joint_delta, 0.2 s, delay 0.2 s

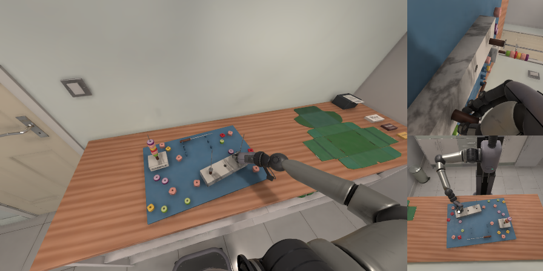R joints 142 94 14 112 -53 -16 -118, 482 -285 71, 74 -10 -66, 15 99 1, 8, tips 12 27 105, 20 48 106, 5 47 105, -8 36 47. Torso joints 822. Base. Camera 128 -22 636, 68 -16 -71, -23 -97 0

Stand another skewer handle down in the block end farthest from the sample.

R493505511502489496509499t500499500i500501500m500501500r500500500 B500500500
